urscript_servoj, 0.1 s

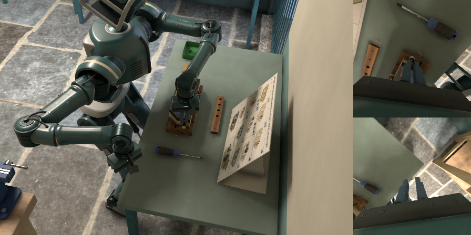R joints 79 107 -72 125 -83 94 -133, 267 -453 151, 0 0 -100, -46 -89 0, 19. L joints 97 -1 -98 95 -84 81 -152, 355 -93 99, 0 -1 -100, -91 -41 0, 8. Torso joints 380. Base. Camera 668 -1096 1256, -22 64 -74, 93 35 3
servoj([1.3726, 1.8724, -1.2527, 2.1878, -1.4485, 1.6451, -2.3291]) # right
rq_move(212) # right
servoj([1.6868, -0.0087, -1.7054, 1.6551, -1.4663, 1.4182, -2.6457]) # left
rq_move(237) # left
set_torso([0.380])
set_base([0.000, 0.000, 0.0000])

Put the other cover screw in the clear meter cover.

servoj([1.6819, -0.0069, -1.7104, 1.6553, -1.4716, 1.4137, -2.6461]) # left
rq_move(242) # left
set_base([0.000, 0.000, 0.0001])
